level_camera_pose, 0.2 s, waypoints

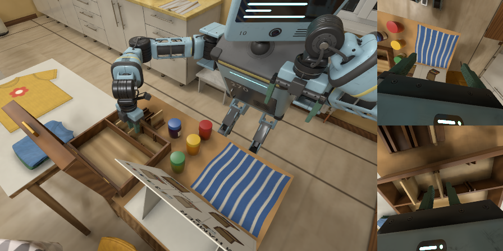R -223 681 592, -1 100 0, 78 1 -62, 30. L 290 411 438, 0 100 0, 79 0 -62, 110. Base. Camera 757, 1 75 67, 100 -2 0
R444670398499600500578501438030 L572603360500600500579500438110 B500500500

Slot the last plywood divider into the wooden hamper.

R448663401 L573603360
